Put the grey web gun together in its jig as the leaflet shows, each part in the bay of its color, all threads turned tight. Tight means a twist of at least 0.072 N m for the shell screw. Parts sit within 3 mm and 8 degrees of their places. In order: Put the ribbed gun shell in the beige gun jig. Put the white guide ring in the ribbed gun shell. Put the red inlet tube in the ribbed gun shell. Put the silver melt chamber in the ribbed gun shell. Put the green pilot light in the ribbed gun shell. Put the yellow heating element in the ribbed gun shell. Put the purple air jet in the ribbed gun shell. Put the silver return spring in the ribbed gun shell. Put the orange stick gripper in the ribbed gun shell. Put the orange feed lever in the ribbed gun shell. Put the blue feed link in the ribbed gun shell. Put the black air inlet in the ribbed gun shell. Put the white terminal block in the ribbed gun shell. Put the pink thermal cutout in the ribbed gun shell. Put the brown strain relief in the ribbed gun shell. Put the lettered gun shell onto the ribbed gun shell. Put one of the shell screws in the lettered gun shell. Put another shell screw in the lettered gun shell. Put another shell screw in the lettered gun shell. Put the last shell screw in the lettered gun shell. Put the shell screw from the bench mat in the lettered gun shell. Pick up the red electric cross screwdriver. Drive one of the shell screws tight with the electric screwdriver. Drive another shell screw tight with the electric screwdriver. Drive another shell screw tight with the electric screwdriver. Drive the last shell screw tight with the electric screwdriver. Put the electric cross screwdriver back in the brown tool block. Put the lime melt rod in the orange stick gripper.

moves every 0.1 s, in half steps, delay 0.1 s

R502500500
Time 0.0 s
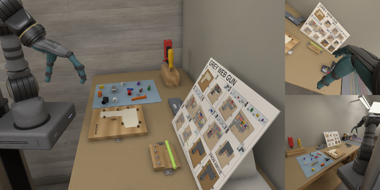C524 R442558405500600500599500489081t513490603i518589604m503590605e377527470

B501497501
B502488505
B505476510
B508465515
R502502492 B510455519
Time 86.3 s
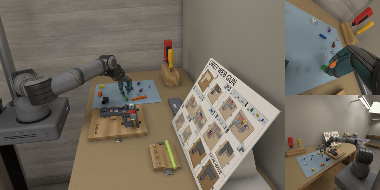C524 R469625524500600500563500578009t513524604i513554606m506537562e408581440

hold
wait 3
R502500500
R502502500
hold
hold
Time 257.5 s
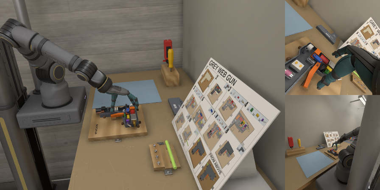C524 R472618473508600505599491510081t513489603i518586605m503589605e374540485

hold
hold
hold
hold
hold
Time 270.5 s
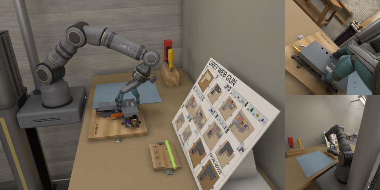C524 R476619478500600493401499486059t511506605i517577607m504577605e430548506

hold
R502508498502502500500
R502518498504504500500
R502520498
R502514498502504500500t503525497
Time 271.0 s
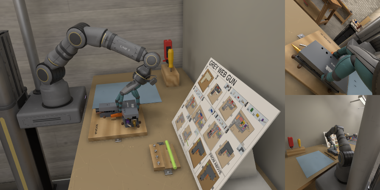C524 R476620478500600494401499488059t512506605i517577607m504577605e430549505

R500508498
R500504498
R498502498
R498502496500498500500
R498502496502498500500
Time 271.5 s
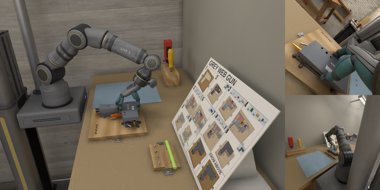C524 R476622478500600495401499490059t513506605i517577607m504577605e431550505

R500502496506498500500
R500504496508500500500
R500504496508500502500
R500506498508500502500
R500506498508500500500
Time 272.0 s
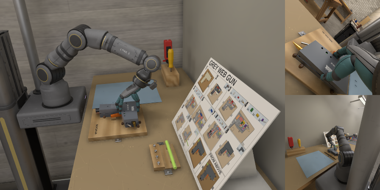C524 R476623477500600498401500489058t513506605i517577607m504576605e431551504

R500506500
hold
hold
R502500502498502500500
R502492502496502500500t500525497i500490501
R502486504490500500500
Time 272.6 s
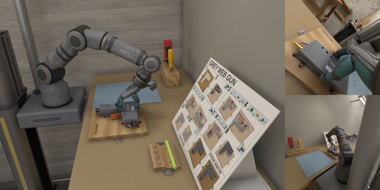C524 R476623477500600502401500489059t514506605i517577607m504576605e431551503

R502482506488500500500
R500486506490500500500
R500492504494500500500
hold
hold
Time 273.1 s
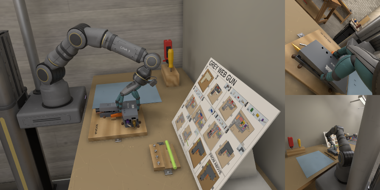C524 R476621478500600495401499489058t513506605i517577607m504577605e431550505

R500504502496496500500
R500508502494492500500
R500510504494492500500
R500508502
R500506500
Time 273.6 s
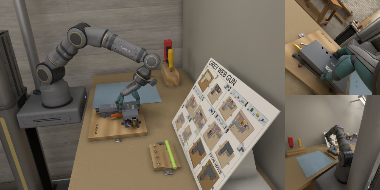C524 R476622478500600492401499486058t513506605i517577607m504577605e431549506

R500506498
R500504496
R498502496500498502500t499525497
R498502494502498502500
R498502496506498500500
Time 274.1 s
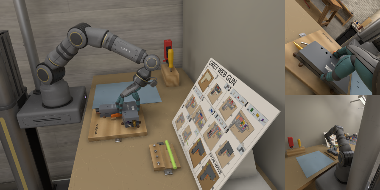C524 R476623478500600492401499485058t513506605i517577607m504576605e431549506

R500504496508500500500
R500504496508500500500
R500504498508500500500
R500504498506500500500
hold
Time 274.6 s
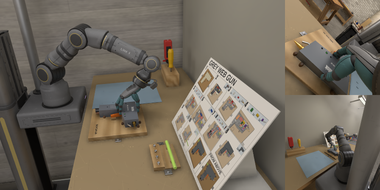C524 R476624478500600497401499485058t513506605i517577607m504576605e431550505

R502504500502500500500
hold
hold
Rt499519498i500493500m500490499
Rt499506500i500498500m500496500
Rt500499500i500501500m500501500
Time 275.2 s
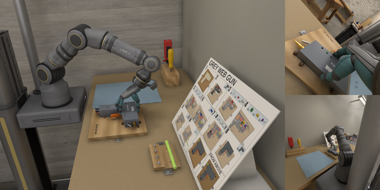C524 R476624478500600498401500485059t513506605i517578607m503577605e431550504

Rt500499500i500501500m500501500
Rt500498500i500501500m500502500
Rt500498500i500502500m500502500
Rt500493500i500503499m500506500
R500502500t500490499i500505498m500509500
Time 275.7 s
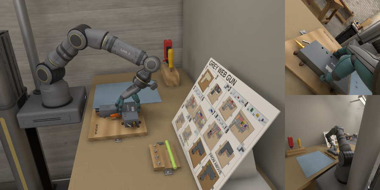C524 R476624478500600498401499485064t513503605i517581607m503579605e431551505

Ri500505498m500509500
Ri501508498m500507500
R500498500i501509497
R500476500i501507498m501502500
R504454500500492500500i500503499
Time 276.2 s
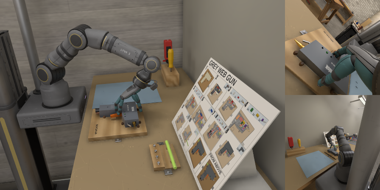C524 R476624478500600498401499485081t513493604i518588605m503589605e431551505

R520450501500466500500m500497500e490486508
R536462505500436500500i500499500
R550480507500410498500i500498501
R558490508500396498500i500497501m500498500
R560496508500390498500i500497501m500499500
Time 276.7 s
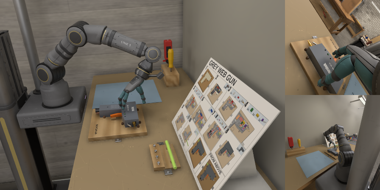C524 R482617478501600499413500451081t513493604i518589604m503587605e430548507

R558498508498386498500
R550500507498386498500
R540500505500386498500e448458503
R528500503500386498500e438454498
R516498502502386498500
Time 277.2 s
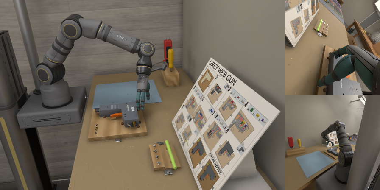C524 R493617480502600500477501403080t513493604i518586605m504586605e424541511

R502498500502386498500
R488498498502386498500
R474500497502386498500
R462500497504388498500
R458500495502398498500
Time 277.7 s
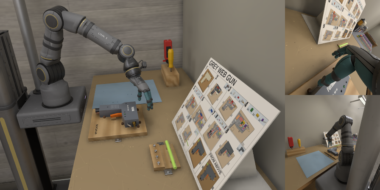C524 R492617480501600504556502417080t513493604i518586605m504586605e408532511

R458498493502410498500
R460498491500420498500
R460500491500422500500e442506442
R460498493502420500500
R462496493502422498500
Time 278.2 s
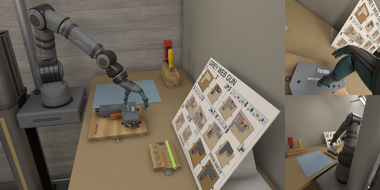C524 R482617479498600504594503467080t513493604i518586605m504586605e395529507

R466490495504428496500
R472492495502444496500
R482494497502464498500
hold
hold
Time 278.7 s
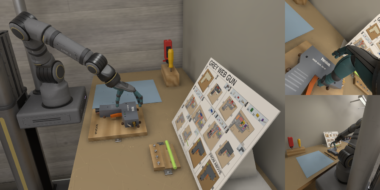C524 R475616478498600505600502509080t513493604i518586605m503586605e383535491

hold
hold
R502516502496500498500
R502532504492498496500
R502542504
R502540502
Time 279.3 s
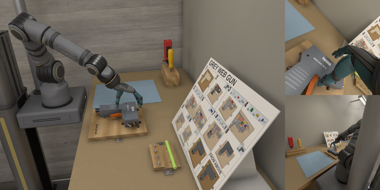C524 R476618478499600503599501510080t513493604i518586605m503586605e383536490

R502526500
R500514500498500500500
hold
hold
hold
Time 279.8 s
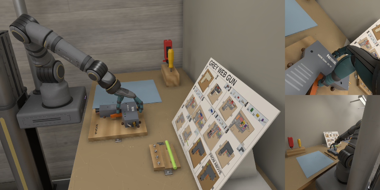C524 R476624478500600501599500511080t513493604i518586605m503586605e385537488

Rt499505501i500497500m500497500
Rt499508501i500495500m500495500
Ri500495500m500495500
Rt500505500i500496500m500495500
Rt500504500i500495500m500495500
Rt500503500i500495500m500495500
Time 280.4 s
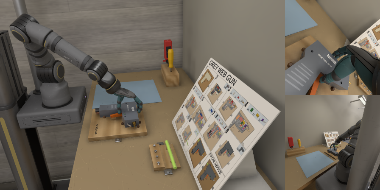C524 R476624478500600501599500511067t512501605i518580605m504580605e385537488

Rt500504500i500495500m500495500
Rt500499500i500501500m500495500
Rt500505500i500497500m500499500
Rt501516500i500490500m500496500
Rt501526498i499484500m500493500
Rt502527497i499483499m500491499
Rt502527497i499482499m500489499
hold
